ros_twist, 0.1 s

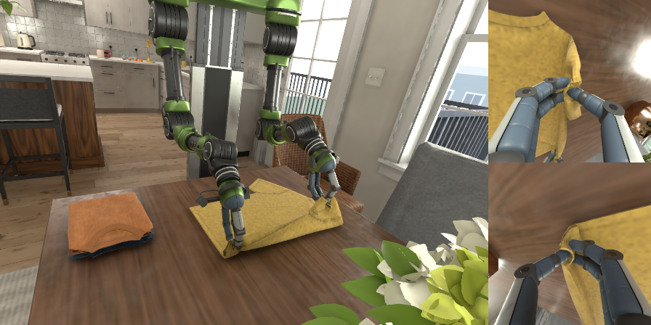R 700 -54 45, 41 13 -91, -91 -3 -41, 0, tips 0 -6 141, 12 7 144, -12 7 144. L 611 238 97, 40 12 -91, 87 26 42, 0, tips 0 5 140, 12 -8 144, -12 -7 144. Base. Camera 1158 -210 465, -87 28 -39, 26 96 12

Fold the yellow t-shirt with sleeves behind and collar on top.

right_twist: {linear: {x: -0.019, y: -0.008, z: 0.000}, angular: {x: 0.05, y: -0.29, z: 0.00}}
right_gripper: {position: 0.000}
right_thumb: {thumb_x: 0.000, thumb_y: 0.000, thumb_z: 0.000}
right_index: {index_x: 0.000, index_y: 0.000, index_z: 0.000}
right_middle: {middle_x: 0.000, middle_y: 0.000, middle_z: 0.000}
left_twist: {linear: {x: -0.071, y: -0.022, z: -0.027}, angular: {x: 0.10, y: -0.32, z: 0.00}}
left_gripper: {position: 0.000}
left_thumb: {thumb_x: 0.000, thumb_y: 0.000, thumb_z: 0.000}
left_index: {index_x: 0.000, index_y: 0.000, index_z: 0.000}
left_middle: {middle_x: 0.000, middle_y: 0.000, middle_z: 0.000}
cmd_vel: {linear: {x: 0.000, y: 0.000}, angular: {z: 0.00}}
